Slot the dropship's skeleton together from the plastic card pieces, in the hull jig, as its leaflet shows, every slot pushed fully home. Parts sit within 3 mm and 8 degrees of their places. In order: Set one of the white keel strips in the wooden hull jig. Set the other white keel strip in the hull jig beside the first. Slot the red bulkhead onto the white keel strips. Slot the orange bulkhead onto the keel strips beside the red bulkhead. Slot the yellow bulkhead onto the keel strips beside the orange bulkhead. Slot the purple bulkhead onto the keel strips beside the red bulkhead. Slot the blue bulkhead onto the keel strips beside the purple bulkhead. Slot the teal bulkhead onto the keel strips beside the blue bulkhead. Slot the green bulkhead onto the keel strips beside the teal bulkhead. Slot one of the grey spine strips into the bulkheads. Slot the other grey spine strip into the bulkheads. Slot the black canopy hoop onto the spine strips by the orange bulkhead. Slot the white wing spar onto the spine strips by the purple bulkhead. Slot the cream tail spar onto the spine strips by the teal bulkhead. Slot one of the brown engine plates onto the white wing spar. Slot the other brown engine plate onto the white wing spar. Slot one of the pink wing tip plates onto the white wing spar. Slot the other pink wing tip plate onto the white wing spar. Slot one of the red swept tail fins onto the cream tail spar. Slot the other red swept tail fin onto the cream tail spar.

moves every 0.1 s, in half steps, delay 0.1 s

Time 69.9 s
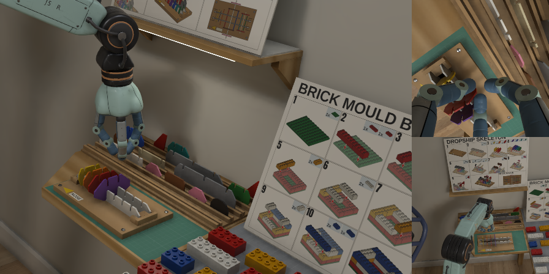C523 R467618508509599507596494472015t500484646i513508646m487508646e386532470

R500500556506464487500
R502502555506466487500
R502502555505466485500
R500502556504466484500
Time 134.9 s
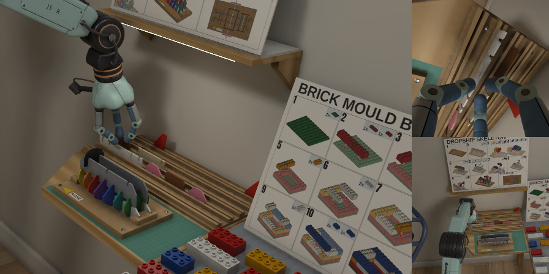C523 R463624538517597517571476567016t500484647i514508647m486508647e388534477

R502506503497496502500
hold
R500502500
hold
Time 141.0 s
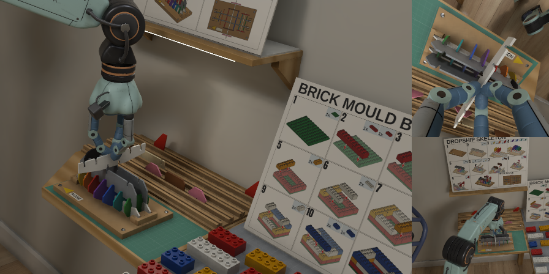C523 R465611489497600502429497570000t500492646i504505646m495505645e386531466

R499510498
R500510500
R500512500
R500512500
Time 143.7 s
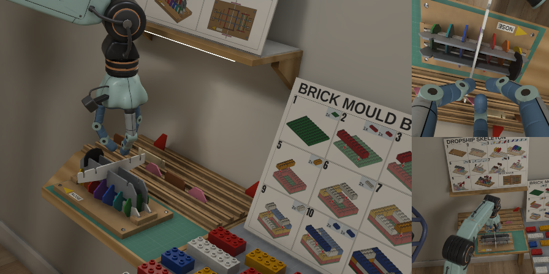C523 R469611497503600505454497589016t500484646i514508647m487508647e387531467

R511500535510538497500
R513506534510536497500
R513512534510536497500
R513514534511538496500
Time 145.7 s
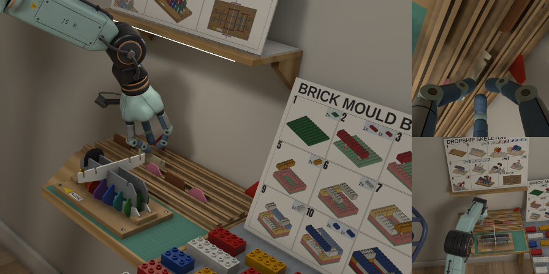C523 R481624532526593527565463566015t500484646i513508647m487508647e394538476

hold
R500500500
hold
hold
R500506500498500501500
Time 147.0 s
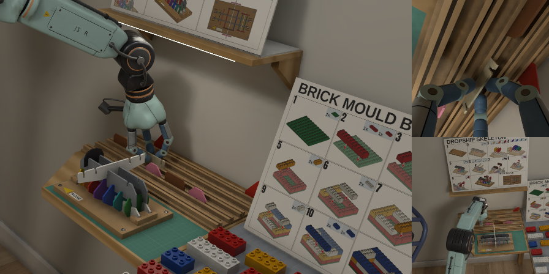C523 R481630532520596520568472568015t500484646i513508647m487508647e398542479

Rt500505500i495497500m505497500
hold
Rt500505500i495497499m505497499
Rt500505500i495496499m505496499
Rt500499500i495497500m505497500
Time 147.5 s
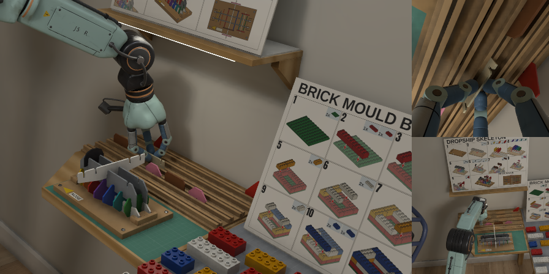C523 R481630532520596520568472568007t500488647i510506647m491506647e398542479

Rt500499500i495497500m505497500
Rt500508496i492495495m508495495
Rt500522488i477486481m523486481
Rt500532478i466480465m534480465
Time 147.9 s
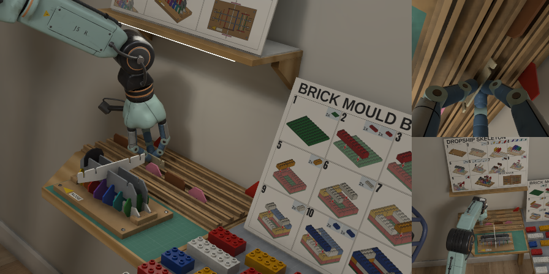C523 R481630532520596520568472568002t500488647i507504648m493504648e398542479

Rt500533475i464479460m536479460
R502498499502500499500i465479461m535479461
R502492499504500495500t500532476i465479462m535479462
R501486497505498493500
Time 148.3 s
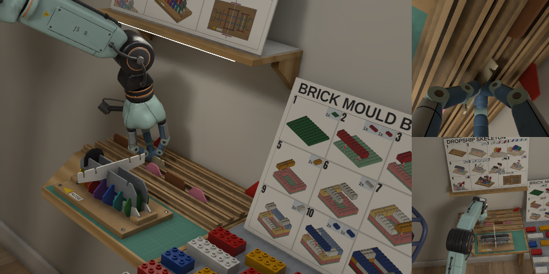C523 R481630532520596521567471568000t500491646i505504646m495504646e398541479

R500482496507496492500
R498478489505490493500
R498476476499482494500
R498474464493474495500
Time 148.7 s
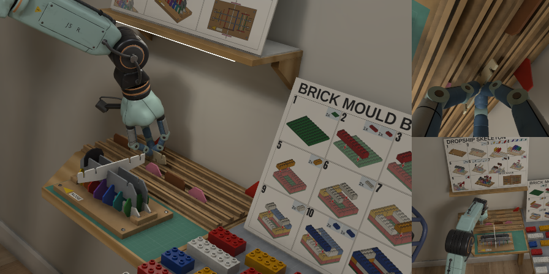C523 R481626531524594525563465569000t500492646i505504646m495504646e395539476

R497472460489468497500
R497468455487464498500
R496468458486464499500
R496468458486464499500
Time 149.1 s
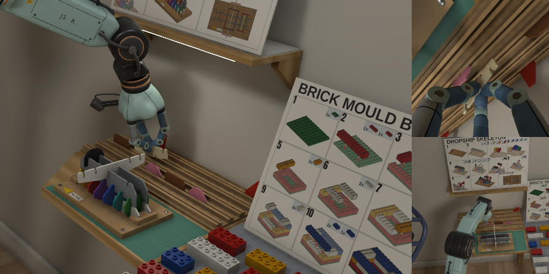C523 R480620522521595524545469584000t500492646i505504646m495504646e392536473

R498470457487464501500
R497468455489466502500
R495468456489464502500
R495468456488464500500
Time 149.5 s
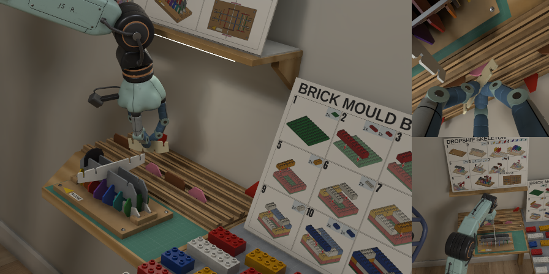C523 R480613513515597520520478595000t500492646i505504646m495504646e391535470

R498470457488464500500
R498476457489464502500
R497486455490464503500
R497496455492464502500
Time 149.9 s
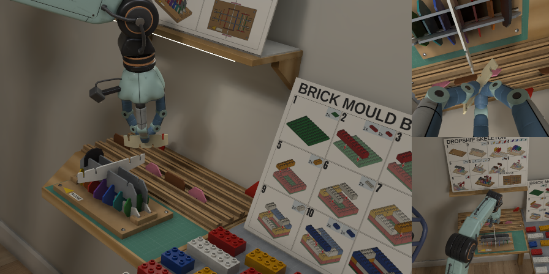C523 R479607503510598515493485599000t500492646i505504646m495504646e391534468

R496502458492462502500
R495504456492462502500
R495506456493464504500
R497508455493464504500
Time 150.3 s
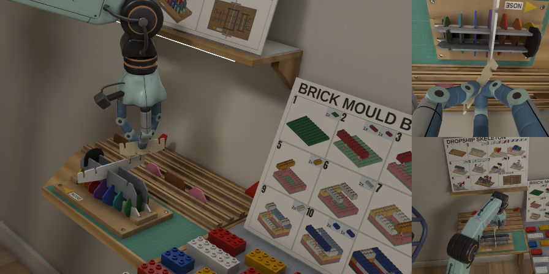C523 R478607493504599512466490594000t500492646i505504646m495504646e392534466

R498508457493462504500
R497508460493464504500
R497506463495468503500
R497506467498474504500
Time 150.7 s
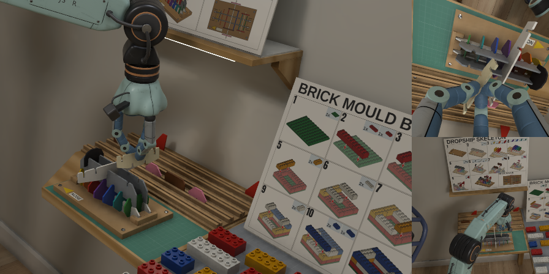C523 R477608484498600508442493581000t500492646i505504646m495504646e394535465

R497504474498478504500
R499508482497486502500
R499512491498494501500
R501512497
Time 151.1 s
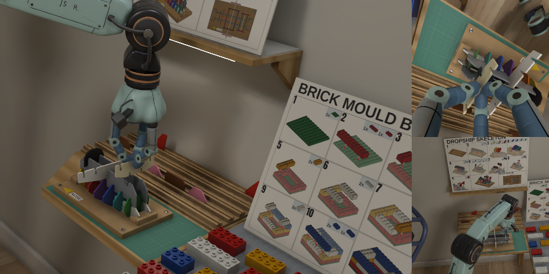C523 R476610478495600505429493571000t500492646i505504646m495504646e395536464

R500506500
hold
hold
hold
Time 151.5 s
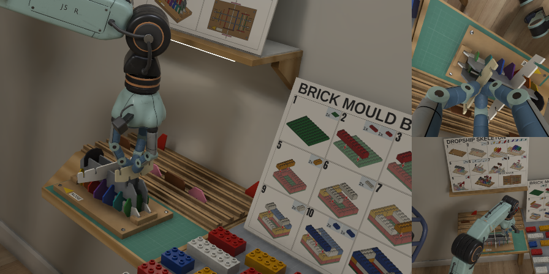C523 R476611478495600505429493570000t500492646i505504646m495504646e395536464

R500502500501500502500
R500504500504500507500
R499508498504500507500
R502510499
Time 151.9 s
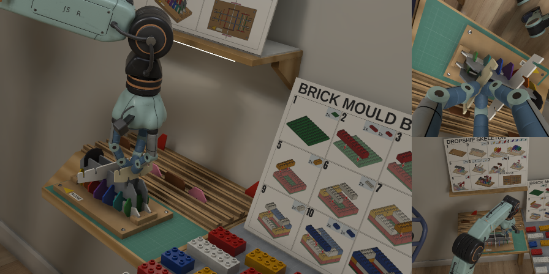C523 R476612478492599507430490570000t500492646i505504646m495504646e396537464

R500510500501500502500
R500512500
R500512500
R500510500
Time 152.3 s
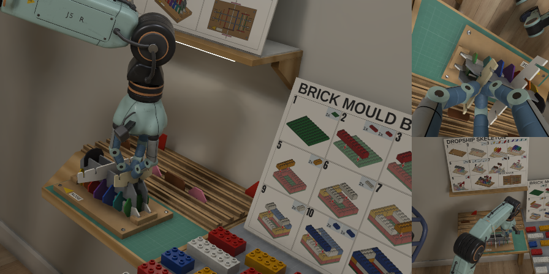C523 R476614478491599507430488570000t500492646i505504646m495504646e397537464

R500510500
R500510500
R500510500
R500508500
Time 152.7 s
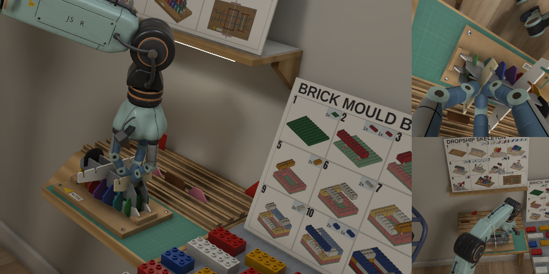C523 R476617478491599507430488570000t500492646i505504646m495504646e398538464

hold
R500504500
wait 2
R500502500t500531477i466479463m534479463
Rt500521486i475485477m525484477
R500500500t500504497i495496494m505496494
R500498500t500492501i509504501m491504501
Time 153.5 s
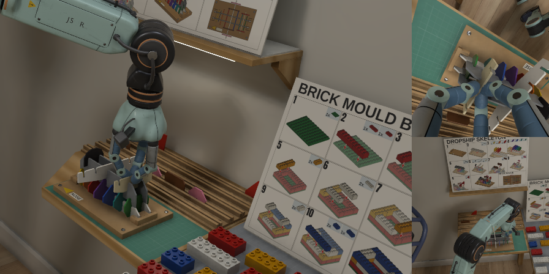C523 R476617478491599507430488570000t500491646i505504646m495504646e398538464

R500490500t500491501i510505501m490505501
R500480500t500491501i509504502
R501472502502502499500t500496500
R502468503501506497500t500501500i501500500m499500500
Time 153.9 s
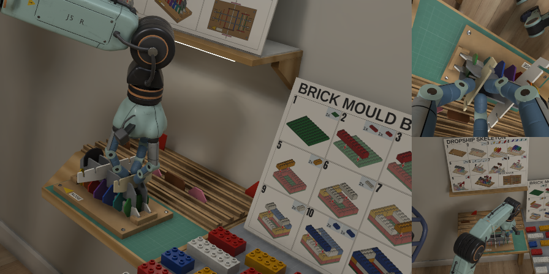C523 R476614478491599507430488570016t500482647i513508646m487508646e397538464

R505478509502514496500t500503500
R507492517505524493500m501499500
R509500520507530489500
R510498522506534487500
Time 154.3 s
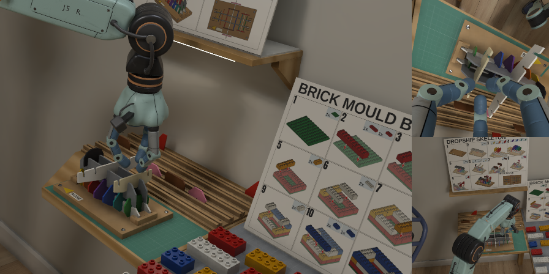C523 R477610480495599510437489577017t500484647i515508646m486508646e395536464

R510500522506536487500
R510500524506534487500
R510500524508536486500
R510498524508536486500
